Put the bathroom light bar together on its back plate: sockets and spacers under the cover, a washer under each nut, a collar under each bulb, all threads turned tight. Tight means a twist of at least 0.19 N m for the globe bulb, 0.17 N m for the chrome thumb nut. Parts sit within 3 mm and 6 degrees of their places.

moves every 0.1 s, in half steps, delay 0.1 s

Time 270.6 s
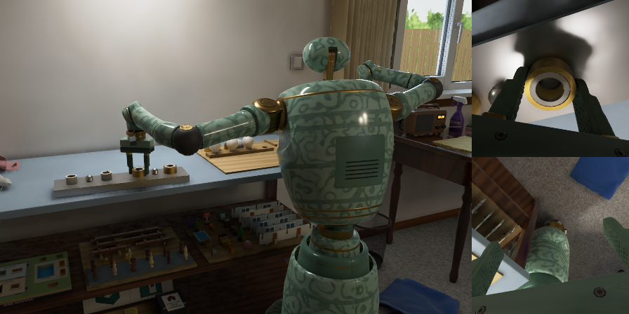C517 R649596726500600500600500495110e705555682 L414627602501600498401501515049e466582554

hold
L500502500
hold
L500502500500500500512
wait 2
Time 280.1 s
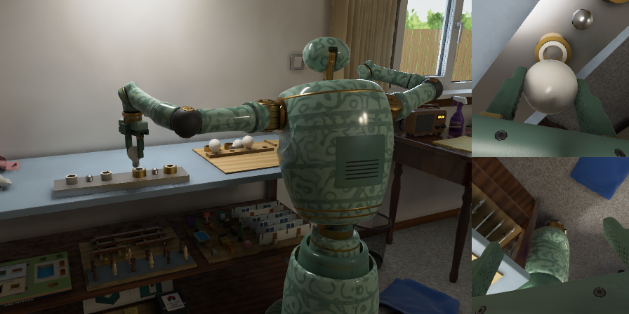C517 R649596726500600500600500495110e705556682 L412609600500600500577500437052e465567553

L508504506
L508504506
L506506506
L503508503
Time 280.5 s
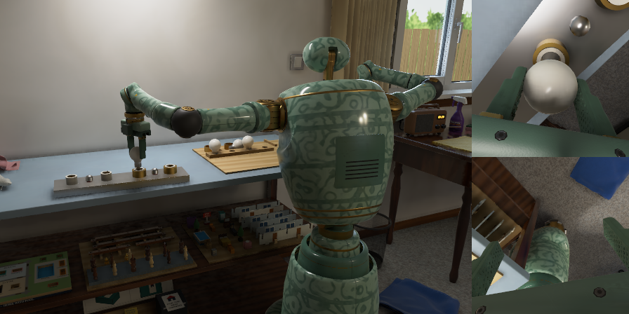C517 R649596726500600500600500495110e705556682 L414610602500600500577500437052e466567552

L503510501
L502510499
L500510500
L500510500
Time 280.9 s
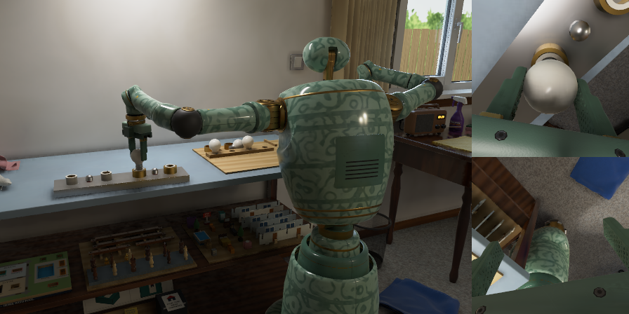C517 R649596726500600500600500495110e705556682 L414612602500600500577500437052e466568552

L500510500
L499508498
hold
hold
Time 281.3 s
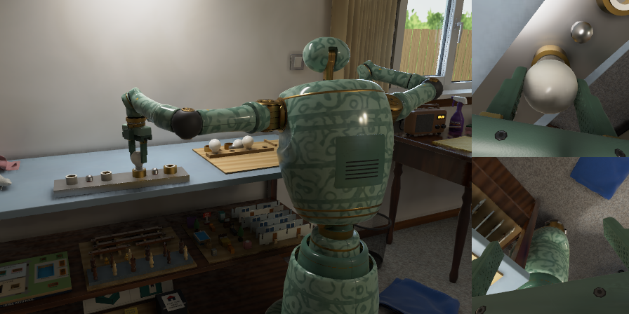C517 R649596726500600500600500495110e705556682 L414614602500600500577500437052e466568552

hold
L501504497498546501500e500518500
L501504497499592503500
L499504498498610501500e497530505
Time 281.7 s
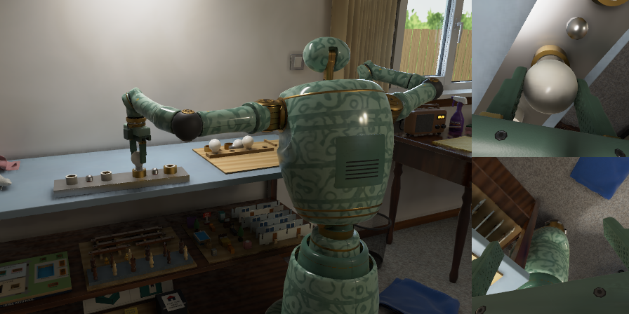C517 R649596726500600500600500495110e705556682 L414614602499600500561500421052e466570552

L499504498498612501500
L499504498499612503500e497528505
L499504498501612502500
L499504498501614502500e499530504
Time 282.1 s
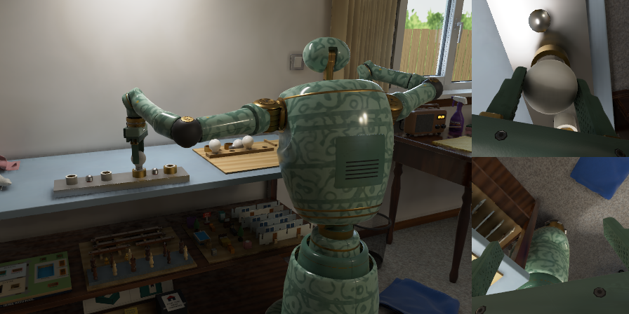C517 R649596726500600500600500495110e705556682 L414615602499600500484500401052e465575553

L500504500501614502500e498536507
L500504500499614503500
L500504500501612502500
L500504500501612502500
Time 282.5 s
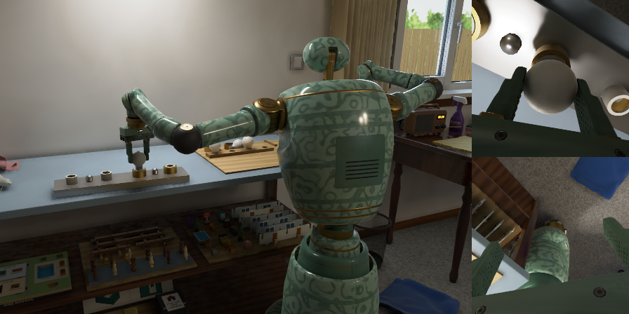C517 R649596726500600500600500495110e705556682 L414615602499600500416499446052e465581554

L500504500501612502500e500504500
L500504500501612502500
L500504500501612502500e503504497
L500504500501614502500e501498497
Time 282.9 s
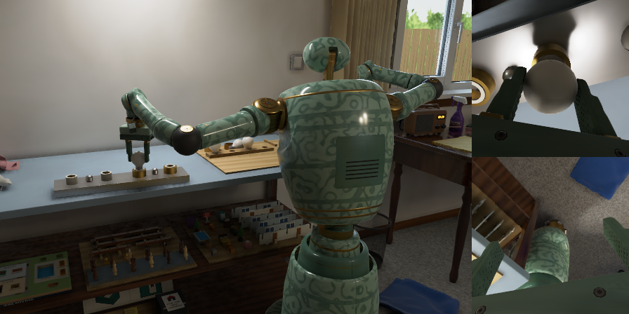C517 R649596726500600500600500495110e705556682 L414615602500600501401500515052e465582555

L500504500501614504500
L500504500501612504500e503506497
L500504500501612504500e501502497
L500504500503612503500e503506497
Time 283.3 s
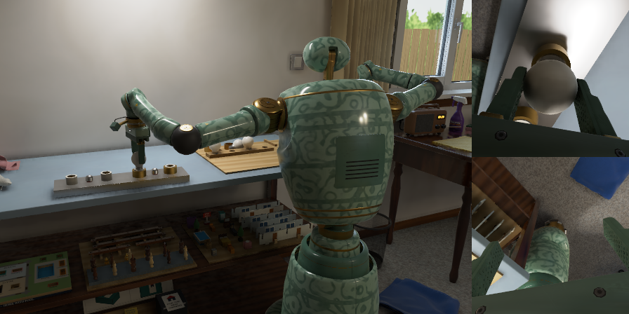C517 R649596726500600500600500495110e705555682 L414615602501600500453501588052e465582555

L500504500503614503500e503506497
L500504500504614501500
L501504502504612501500e501502497
L501504502503612501500
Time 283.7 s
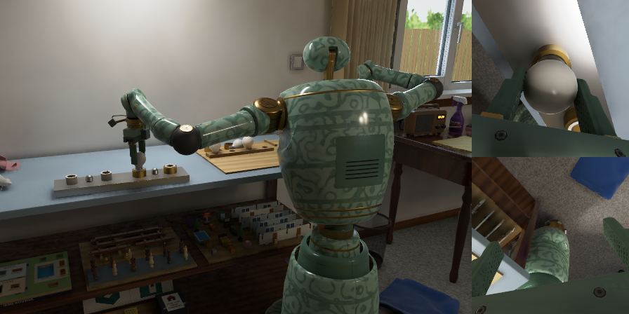C517 R649596726500600500600500495110e705555682 L414615602500600500534500594052e465582555

L503504501503606501500e503506497
L503504501502568499500
hold
hold
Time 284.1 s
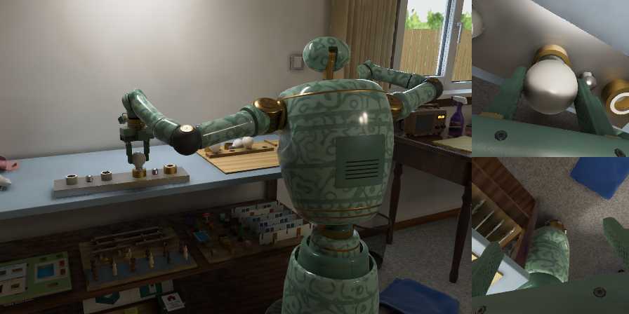C517 R649596726500600500600500495110e705555682 L414615602499600499580501559052e465582555

L503504501503502497500
hold
hold
L500500500500500500500
hold
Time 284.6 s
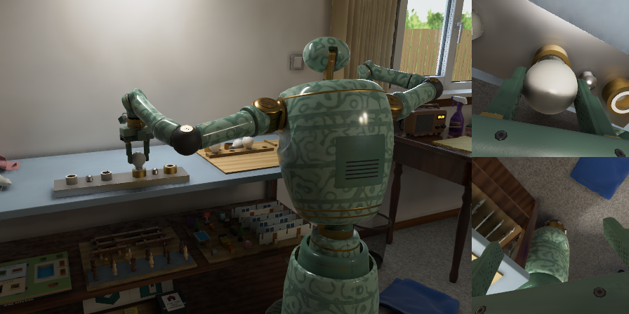C517 R649596726500600500600500495110e705555682 L414615602499600499582501558052e465582555

hold
hold
L502502499501498497511
L502502499503490497500
L502502499501450497500
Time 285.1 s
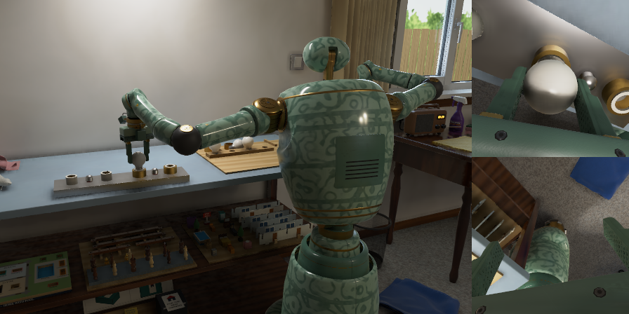C517 R649596726500600500600500495110e705555682 L414615602499600499581501558060e465582555

L502500499501406497500e502482493
L500500500501386497500
L500500500499382498500
L500498500499382498500e502472493
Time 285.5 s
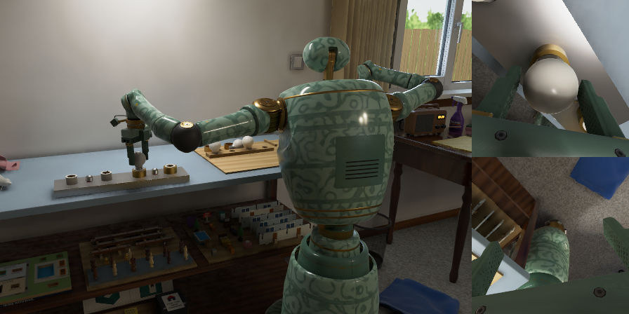C517 R649596726500600500600500495110e705556682 L414616602501600501537499593063e465578554

L500498500500382500500
L500500500500382500500e503478495
L502500499499384498500
L500498500501382497500e501474497
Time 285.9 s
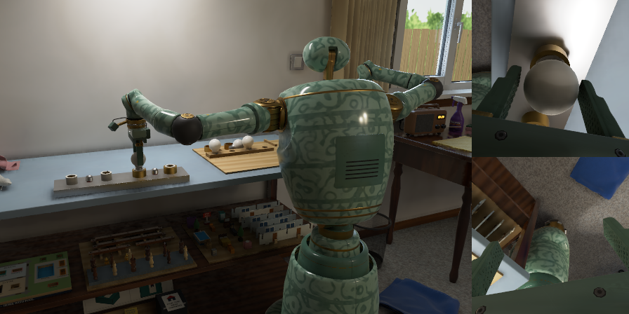C517 R649596726500600500600500495110e705556682 L414616602500600501461499592063e466572552

L499498498501382497500
L499500498499382498500e503474497
L500500500499382498500
L500500500499384498500e504476499
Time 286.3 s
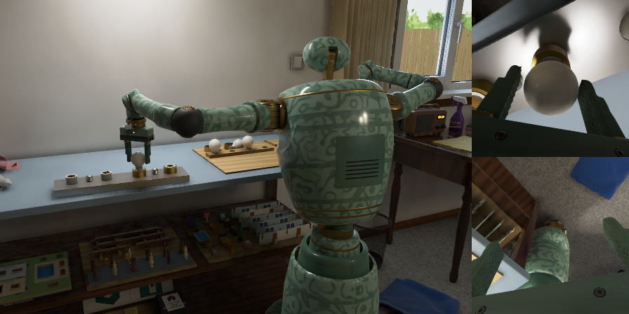C517 R649596726500600500600500495110e705555682 L414616602499600501404499528063e466566551

L502498499499384498500
L502498499499382498500
L500498500502382499500e504470501
L499500498502382499500
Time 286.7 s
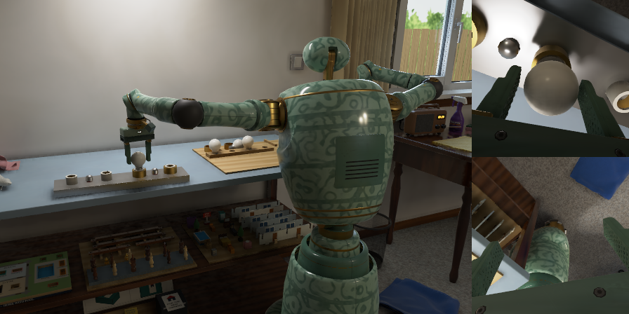C517 R649596726500600500600500495110e705555682 L414616602499600500417499445063e467559552

L499500498499384498500e502472506
L500500500499384498500
L501498502501382497500e502470508
L502498499501382497500
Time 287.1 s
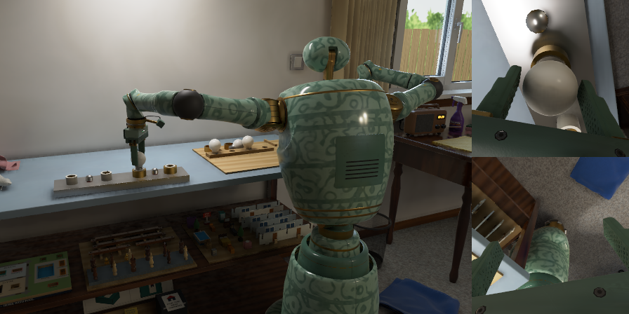C517 R649596726500600500600500495110e705555682 L414616602499600499490499401063e467553553

L501498497500390500460
L499500498500432500460e504482505
L500500500500484500460
L500500500500544500490
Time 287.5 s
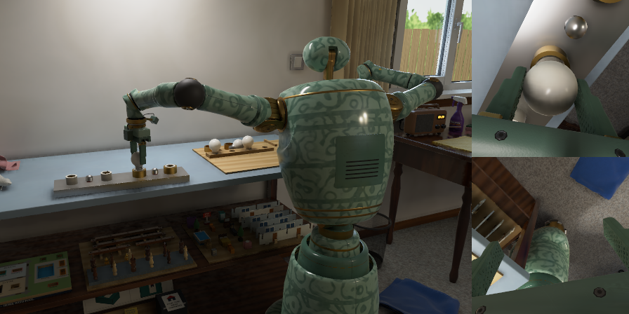C517 R649596726500600500600500495110e705555682 L414615602499600499565500424052e468547555

L500500500501590502490
L502500499501608502490e496536489
L500500500501612502500
L500500500500610500500
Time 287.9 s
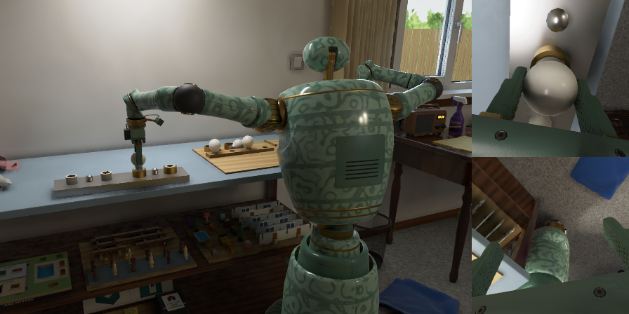C517 R649596726500600500600500495110e705555682 L414616602499600499530500405052e468551554

L500500500501610502500e498532492
L500500500503610501500
L500500500503610501500e498534494
L501500502501610502500
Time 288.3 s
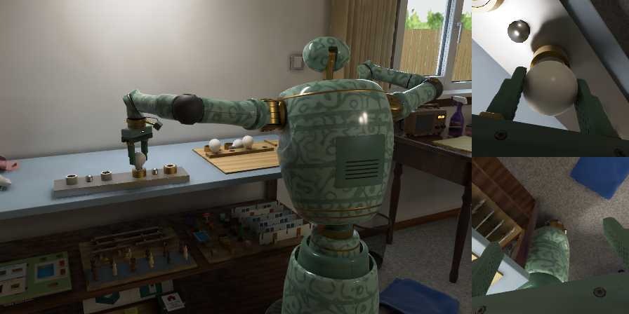C517 R649596726500600500600500495110e705555682 L414616602499600500442499419052e467558552

L501500502501610502500e499530496
L501500502502610499500
L503500501502610499500e496530501
L503500501501610502500
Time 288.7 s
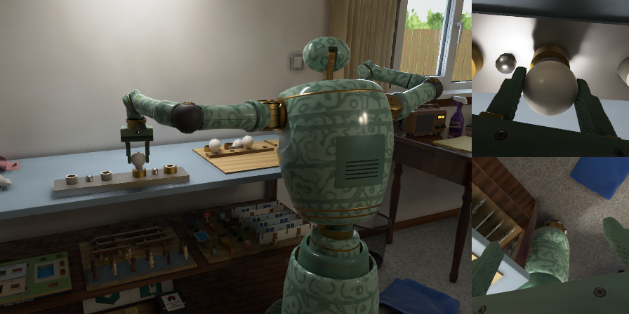C517 R649596726500600500600500495110e705555682 L414616602499600500401499488052e467564551

L503500501501612502500
L502500499500612500500e497528503
L502500499502610499500
L502500499502610499500e499528503
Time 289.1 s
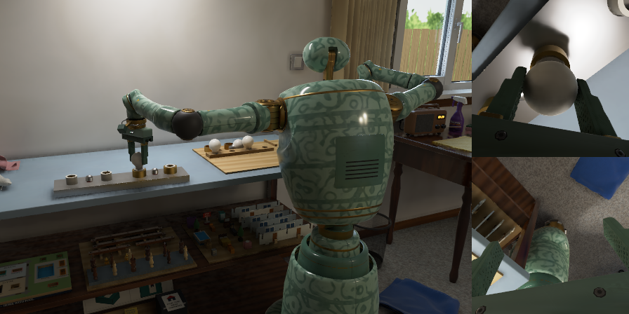C517 R649596726500600500600500495110e705556682 L414616602499600500417499556052e466570552

L502500499501610502500
L502500499501610502500e497526505
L502500499503610501500
L502500499503610501500e498532507
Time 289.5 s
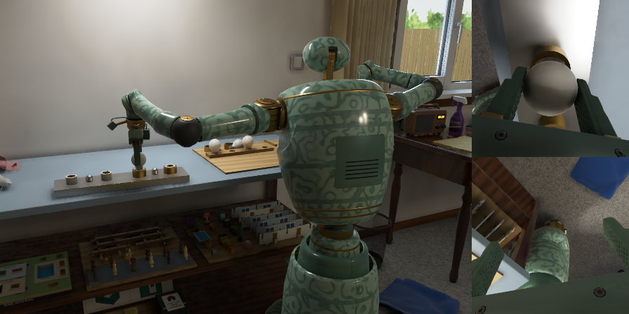C517 R649596726500600500600500495110e705555682 L414616602500600500486500599052e465575553

L502500499503610501500
L502500499501610502500
L502500499503604501500e500528508
L502500499502566499500
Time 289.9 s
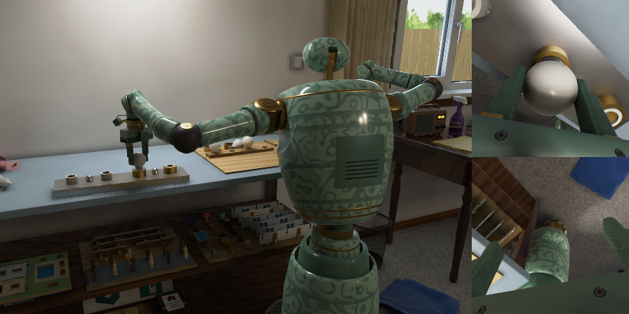C517 R649596726500600500600500495110e705556682 L414616602500600500570500571052e465580554

hold
hold
hold
L502500499502500499511
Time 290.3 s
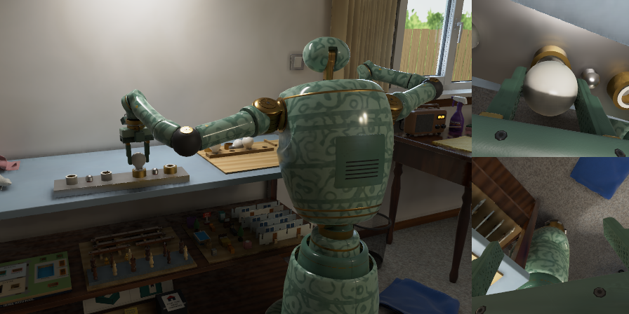C517 R649596726500600500600500495110e705555682 L414616602500600500588500548052e465583555

L502500499502492499500
L502500499499452498500
L500498500499410498500e503478495
L500498500501392497500
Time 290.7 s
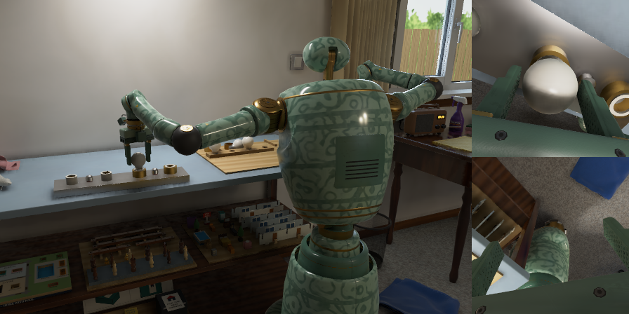C517 R649596726500600500600500495110e705556682 L414616602500600500574500568063e465582555

L500500500501390497500e503474491
L499500498499390498500
L500498500499390498500e504476492
L502498499499390498500
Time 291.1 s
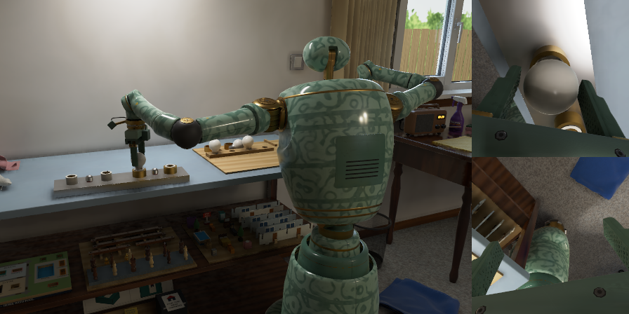C517 R649596726500600500600500495110e705555682 L414616602500600501501499600063e465576553

L500498500500390500500e503480495
L500498500500390500500
L499500498501390497500e501478497
L499500498499390498500
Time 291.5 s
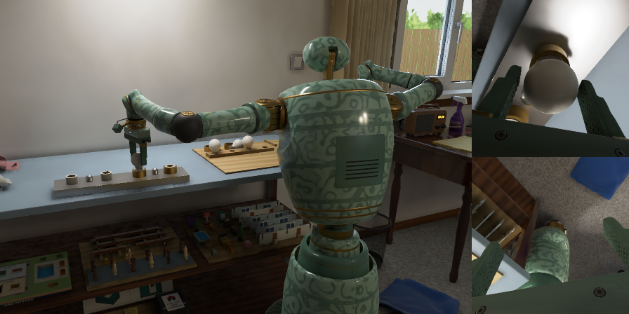C517 R649596726500600500600500495110e705555682 L414616602499600501434499575063e466571552

L500500500499390498500e503476497
L502500499499390498500
L500498500502390499500e504474499
L500498500500388500500
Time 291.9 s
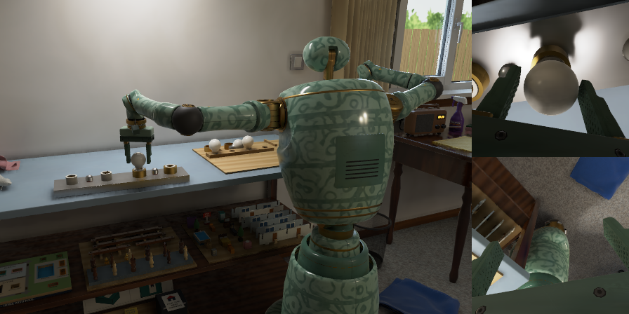C517 R649596726500600500600500495110e705555682 L414616602499600500400499503063e466565551

L500498500499388498500e503476501
L502500499501390497500
L502500499501390497500
L502500499499390498500e502472506
